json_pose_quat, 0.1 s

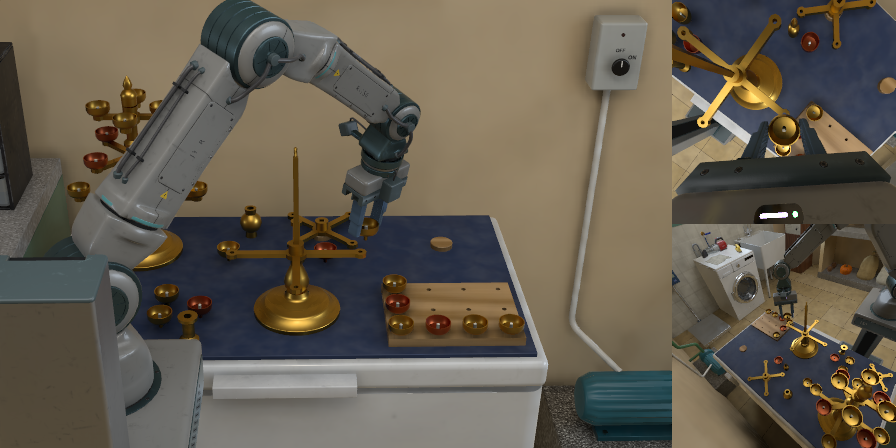R 429 -391 192, 15 15 -98, 69 -72 -1, 43. Base. Camera -1047 -278 1019, 87 -4 -49, -4 -100 1
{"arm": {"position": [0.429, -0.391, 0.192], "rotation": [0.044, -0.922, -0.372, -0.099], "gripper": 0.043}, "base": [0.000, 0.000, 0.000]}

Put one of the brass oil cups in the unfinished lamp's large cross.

{"arm": {"position": [0.438, -0.384, 0.173], "rotation": [0.043, -0.922, -0.371, -0.099], "gripper": 0.033}}
